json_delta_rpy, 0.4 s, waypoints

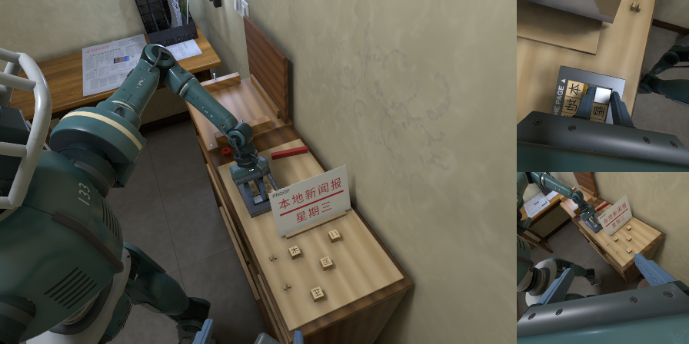R 429 -96 1230, -10 76 -64, 99 5 -10, 110. L 321 388 887, 21 -33 -92, -85 -52 -1, 30. Base. Camera 497 -215 1697, -18 65 -74, 98 17 -8

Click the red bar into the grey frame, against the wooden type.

{"right": {"position": {"x": 0.1, "y": 0.1, "z": 0.1}}, "left": {"position": {"x": 2.2, "y": 2.3, "z": 26.1}, "rotation": {"roll": 0.0, "pitch": -0.1, "yaw": 0.0}}, "base": {"forward": 0.1, "left": -0.2, "turn_left": 0.0}}
